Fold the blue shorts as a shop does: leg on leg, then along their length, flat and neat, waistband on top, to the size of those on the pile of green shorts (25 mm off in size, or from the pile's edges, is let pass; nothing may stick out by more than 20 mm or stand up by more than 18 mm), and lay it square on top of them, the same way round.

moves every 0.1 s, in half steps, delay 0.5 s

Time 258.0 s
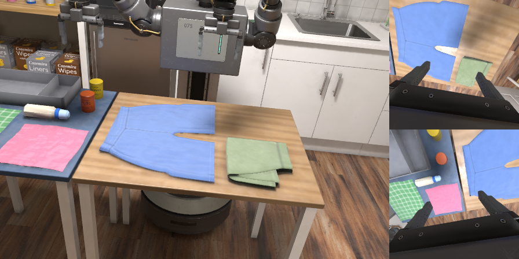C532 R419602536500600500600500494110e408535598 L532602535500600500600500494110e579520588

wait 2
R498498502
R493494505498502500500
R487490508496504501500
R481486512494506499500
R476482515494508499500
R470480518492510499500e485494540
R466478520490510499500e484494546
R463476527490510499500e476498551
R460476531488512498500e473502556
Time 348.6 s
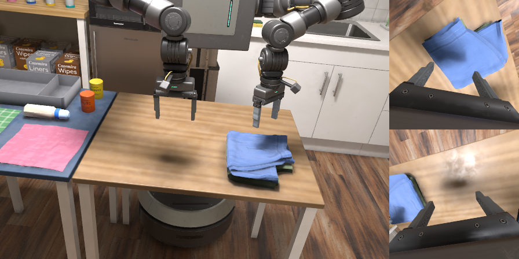C532 R497638490506600499400506506103e439549513 L579647507506600494431499428097e624547530

R444488519 L533500494502472502500
R448490521500500502500 L530500496502474502500
R452492520 L528500496500476502500
R456492518501500504500e471480522 L528500496500476502500
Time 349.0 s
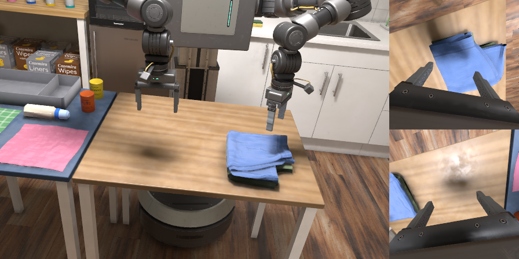C532 R483635495504600499400504506106e427545518 L587647505504600496451498413100e631548533

R460494517502500504503e477470523 L524500495500478502503
R466494516e476478521 L522500497502482502500
R468496516e472492520 L520500497502484502504
R470496514 L518498498500484502500
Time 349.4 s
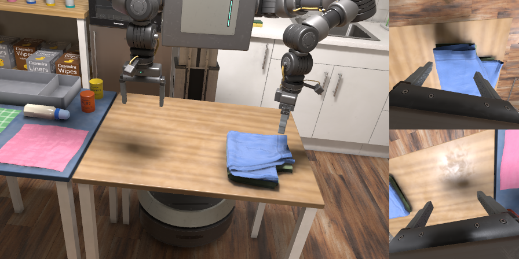C532 R472633499503600499400503506106e417544523 L593647504503600498469499405100e636549535

R469496512500500502500 L516500498500486502500
R473496511 L516500498500488502500
R479496511 L514500498500488502500
R487498508 L508500499
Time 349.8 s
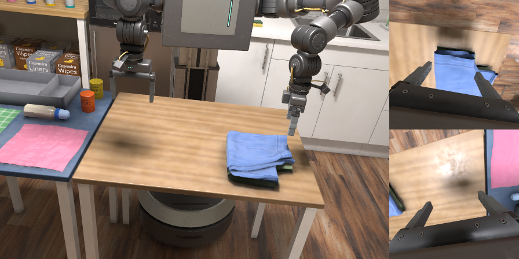C532 R464631502501600500400501506109e412540527 L598647503501600499483500402104e640550537

R494500503
hold
hold
L499502492500500500496
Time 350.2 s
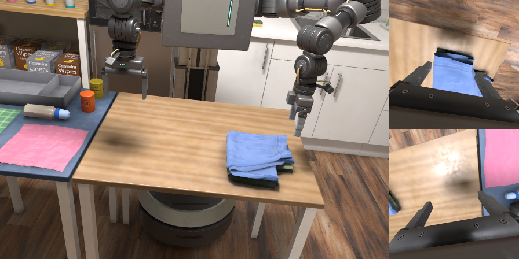C532 R458631505500600500400500506109e407540531 L601647503500600500493500400104e643551539

L496502486
L494504483500500500496
L492506481500500500496
L491508479
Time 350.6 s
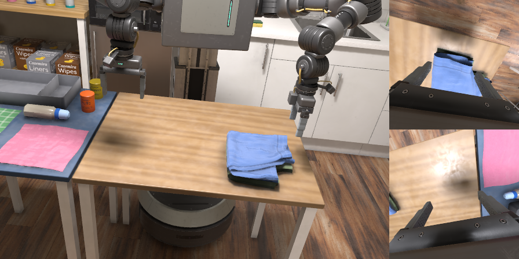C532 R458631505500600500400500506109e406540531 L601647503500600500493500400104e643551539

L491508477500500500496
L491510475
L491514473500500500496e474504483
L491516473
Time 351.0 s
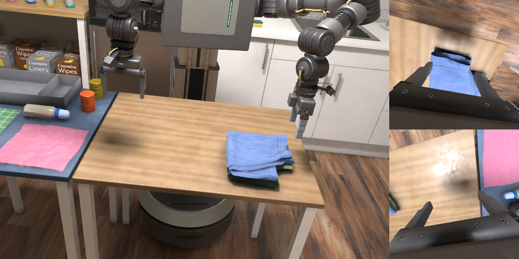C532 R458631505500600500400500506109e407540531 L600648499500600500494500400096e640552537

L491518473500500500496
L493522475
L493524475500500500496
L493528477
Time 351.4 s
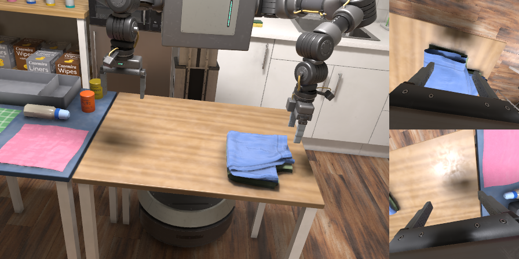C532 R458631505500600500400500506109e407540531 L598650494500600500494500400088e636553534

L494532481498500500496
L497534488
L499534496500500500496
L500534500
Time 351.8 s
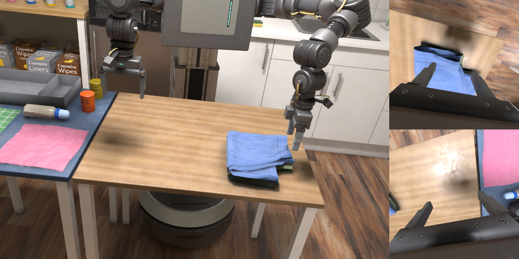C532 R458631505500600500400500506109e407540531 L597655489500600501494501400080e631556531

L500532500500500500496
L500526500
L500522500498500500496
L500518500
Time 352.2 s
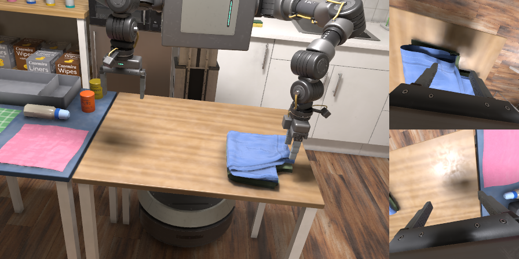C532 R458631505500600500400500506109e407540531 L596662486500600500494500400072e628562529

L500514502500500500496
L500510500
L500508500500500500496
L500508500
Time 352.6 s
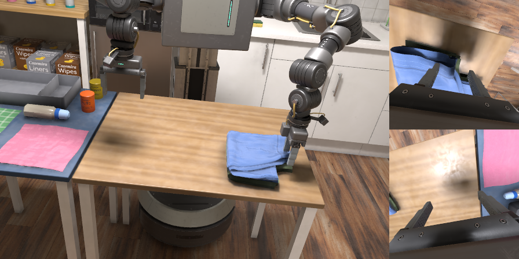C532 R458631505500600500400500506109e407540531 L596668486500600500494500400064e627566528

L500506500500500500496
hold
L500502500500500500496
hold
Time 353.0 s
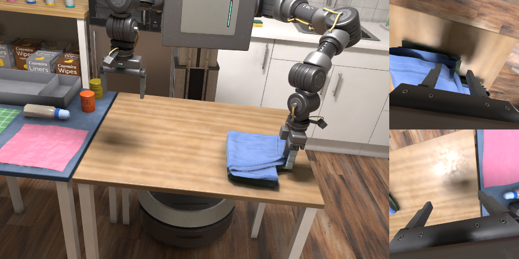C532 R458631505500600500400500506109e407540531 L596670486500600500493500400056e627568528

L500500500500500500496
hold
L500500500500500500496
hold
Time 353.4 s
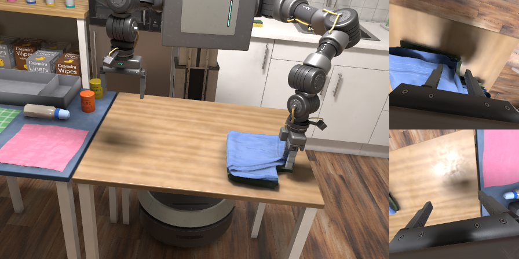C532 R458631505500600500400500506109e407540531 L596671486500600500493500400048e627569528

L500500500500500500496
hold
L500500500498500500496
hold
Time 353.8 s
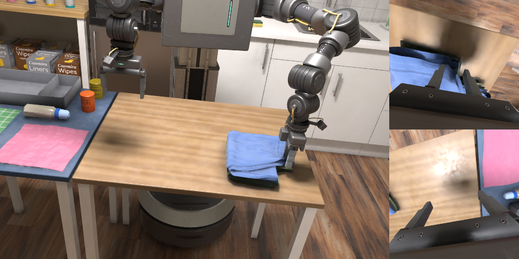C532 R458631505500600500400500506109e407540531 L596671486500600500493500400040e627569528

L500500500500500500496
hold
L500500500500500500496
hold
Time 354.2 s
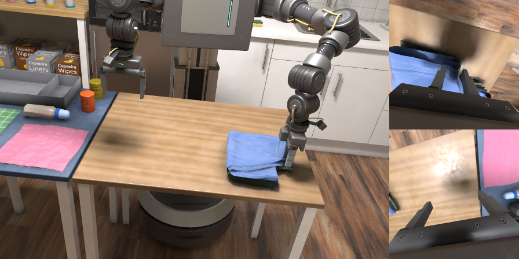C532 R458631505500600500400500506109e407540531 L596671486500600500493500400032e627569528

L500500500500500500496
hold
L500500500500500500496
L500500500500500500514
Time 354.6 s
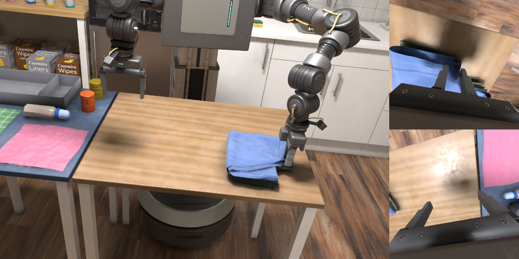C532 R458631505500600500400500506109e407540531 L596671486500600500493500400024e627569528

hold
hold
hold
L500500500500500500506
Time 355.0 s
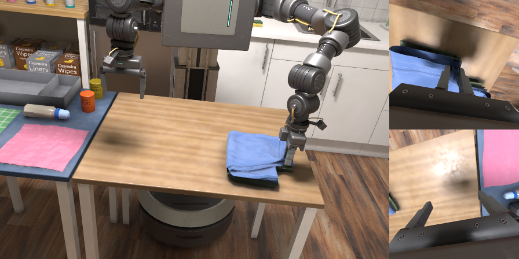C532 R458631505500600500400500506109e407540531 L596671486500600500493500400017e627569528

hold
L500500500500500500506
hold
L500500502500500500506
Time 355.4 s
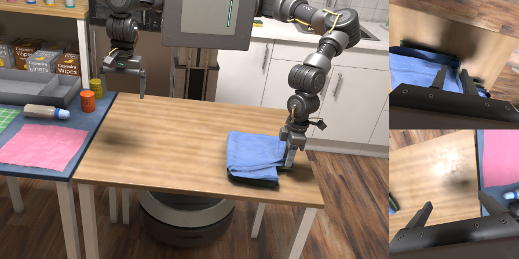C532 R458631505500600500400500506109e407540531 L596671486500600500493500400034e627569528

hold
L500500500500500500504
hold
hold
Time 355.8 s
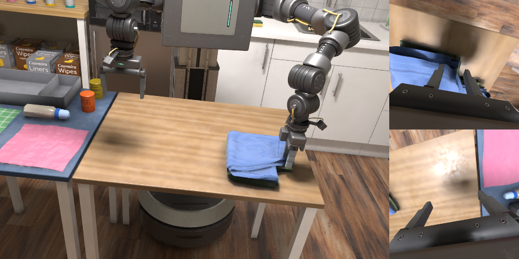C532 R458631505500600500400500506109e407540531 L596671486500600500493500400046e627569528

hold
hold
L500492502
L500484502
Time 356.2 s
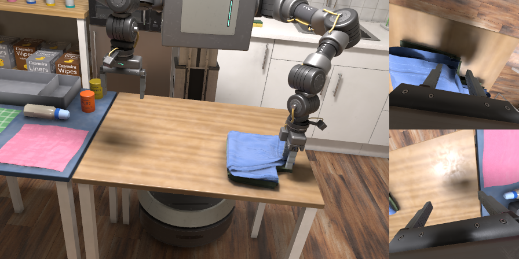C532 R458631505500600500400500506109e407540531 L596671486500600500493500400056e627569528

L500472500
L500464498
L500460500e502464504
L500460502e502466504
L500460500
L502464500
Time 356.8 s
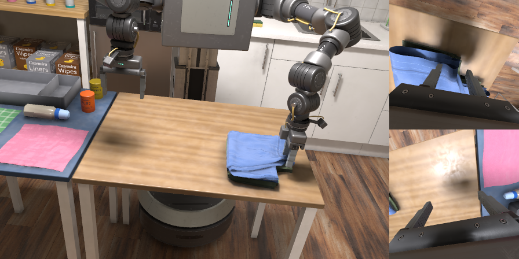C532 R458631505500600500400500506109e407540531 L596668486500600500493500400056e627567528

L500478500
hold
hold
hold
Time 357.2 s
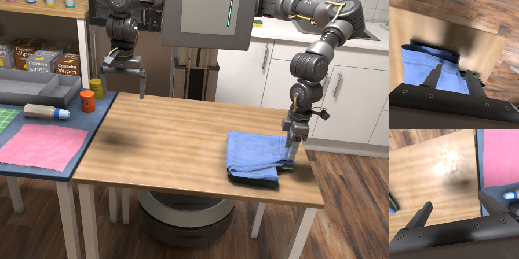C532 R458631505500600500400500506109e407540531 L596660486500600500493500400056e628560529

L500502500500500500460
L498504498500500500460
L498506498500500500460
L500506498500500500460
L500508500500500500469
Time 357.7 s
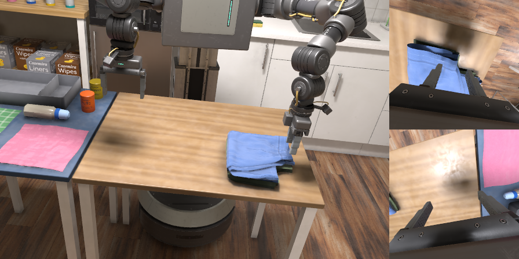C532 R458631505500600500400500506109e407540531 L596657486500600500493500400056e628558529

L500510500
L500508500
L500506500
L500504500
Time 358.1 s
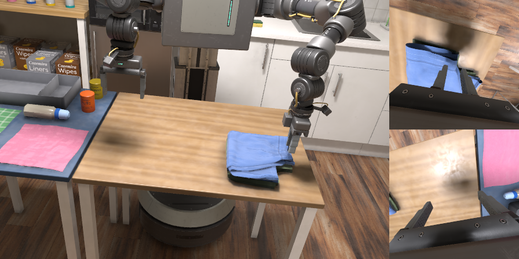C532 R458631505500600500400500506109e407540531 L595658485500600500493500400016e628559529

hold
hold
L500506500
L500514500
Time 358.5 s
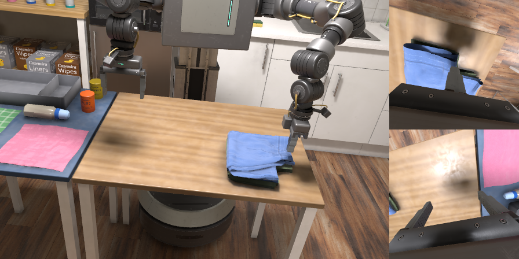C532 R458631505500600500400500506109e407540531 L595660485500600500493500400000e628560529

L500518500
L500520500
L500522502
L500522502
L500518500
